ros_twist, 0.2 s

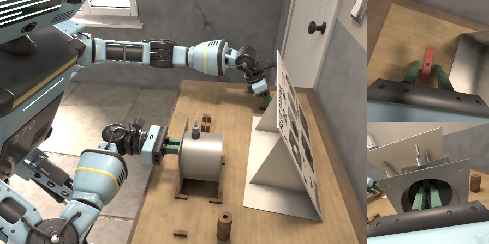R 570 23 117, 99 10 -1, 10 -99 0, 13. L 783 433 37, 52 7 -85, 14 -99 1, 42. Base. Camera 704 -557 637, -21 78 -59, 97 25 -1

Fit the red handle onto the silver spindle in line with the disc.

right_twist: {linear: {x: 0.000, y: 0.000, z: 0.000}, angular: {x: 0.00, y: 0.00, z: 0.00}}
right_gripper: {position: 0.000}
left_twist: {linear: {x: 0.024, y: 0.006, z: -0.040}, angular: {x: 0.00, y: 0.00, z: 0.00}}
left_gripper: {position: 0.042}
cmd_vel: {linear: {x: 0.000, y: 0.000}, angular: {z: 0.00}}
